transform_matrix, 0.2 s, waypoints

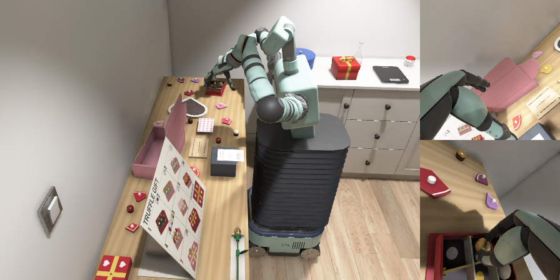R 450 -431 834, 0 0 -100, 58 -81 0, 12, tips 12 22 105, 13 56 105, 6 37 56. L 399 202 1173, 0 0 -100, -100 0 0, 81, tips 13 10 103, 18 -89 104, 3 -90 105. Base. Camera 379 1472 1874, 4 -79 -61, -100 -5 0
right matrix: 0.815 0.579 -0.003 0.450 0.579 -0.815 0.001 -0.431 -0.002 -0.003 -1.000 0.834; gripper: 0.012; thumb: 0.012 0.022 0.105; index: 0.013 0.056 0.105; middle: 0.006 0.037 0.056
left matrix: -0.002 -1.000 -0.003 0.399 -1.000 0.002 -0.002 0.202 0.002 0.003 -1.000 1.173; gripper: 0.081; thumb: 0.013 0.010 0.103; index: 0.018 -0.089 0.104; middle: 0.003 -0.090 0.105
base: 0.000 0.000 0.000

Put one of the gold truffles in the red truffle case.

right matrix: 0.815 0.580 -0.003 0.450 0.580 -0.815 0.001 -0.431 -0.002 -0.003 -1.000 0.834; gripper: 0.013; thumb: 0.012 0.021 0.105; index: 0.013 0.057 0.105
